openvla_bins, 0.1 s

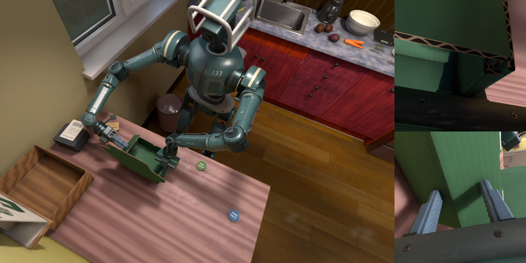R -368 75 1035, 74 62 25, 49 -26 -83, 54. L -176 215 1049, -32 83 46, 89 43 -15, 9. Base. Camera 1047, 9 -52 -85

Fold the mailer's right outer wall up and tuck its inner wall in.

131 130 129 140 108 141 125 128 128 128 128 128 128 14 128 128 128
